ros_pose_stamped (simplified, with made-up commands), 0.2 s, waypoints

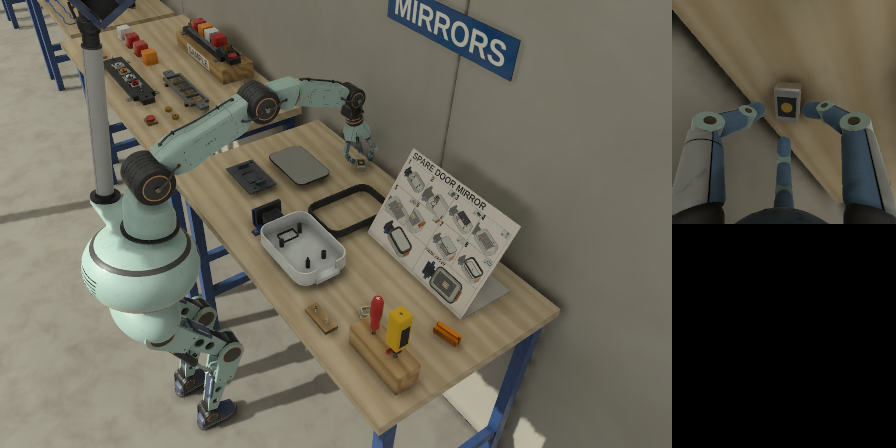R 714 -35 48, 20 -4 -98, -40 91 -12, 49, tips 0 -33 146, 28 16 147, -28 16 147. Base. Camera -457 -1350 1241, 48 59 -65, 79 -61 2
pose: {position: {x: 0.7141, y: -0.0348, z: 0.0479}, orientation: {x: -0.209, y: 0.972, z: -0.043, w: 0.096}}
gripper: {position: 0.0494}
thumb: {thumb_x: 0.0000, thumb_y: -0.0328, thumb_z: 0.1464}
index: {index_x: 0.0283, index_y: 0.0163, index_z: 0.1466}
middle: {middle_x: -0.0283, middle_y: 0.0164, middle_z: 0.1467}
base: {forward: 0.0000, left: 0.0000, turn_left: 0.000}

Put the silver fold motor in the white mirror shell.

pose: {position: {x: 0.7144, y: -0.0348, z: 0.0464}, orientation: {x: -0.206, y: 0.973, z: -0.040, w: 0.095}}
gripper: {position: 0.0491}
thumb: {thumb_x: 0.0000, thumb_y: -0.0332, thumb_z: 0.1470}
index: {index_x: 0.0286, index_y: 0.0165, index_z: 0.1470}
middle: {middle_x: -0.0286, middle_y: 0.0166, middle_z: 0.1470}
base: {forward: 0.0003, left: 0.0004, turn_left: 0.000}
